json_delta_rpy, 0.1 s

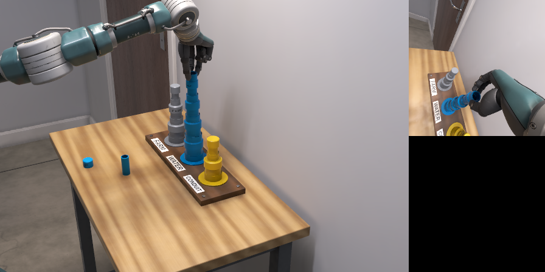R 464 -613 280, -1 1 -100, 96 26 -1, 21, tips 16 28 124, 23 64 124, 6 65 125, -10 43 56, -22 42 51. Base. Camera -598 -1414 796, 72 51 -47, 58 -82 -1

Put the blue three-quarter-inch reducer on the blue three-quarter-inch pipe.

{"arm": {"grip": 0.24, "thumb": {"thumb_x": -1.0, "thumb_y": -1.6, "thumb_z": 0.2}, "index": {"index_x": -0.3, "index_y": 1.9, "index_z": 0.2}, "middle": {"middle_x": 0.0, "middle_y": 1.8, "middle_z": -0.9}}}
